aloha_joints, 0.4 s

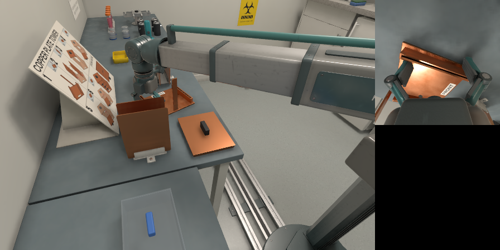R joints 50 84 170 144 0 -84 -97, 548 -587 11, 0 0 -100, 74 -68 0, 96. Torso joints 629. Base. Camera 583 58 480, -21 -72 -66, -96 28 0
[0.865, 1.467, 0.170, 0.144, -0.005, -1.468, -1.692, 1.00, 0.629, 0.000, 0.000, 0.000]

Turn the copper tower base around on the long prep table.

[0.870, 1.470, 0.185, 0.159, 0.002, -1.469, -1.163, 1.00, 0.629, 0.000, 0.000, 0.000]
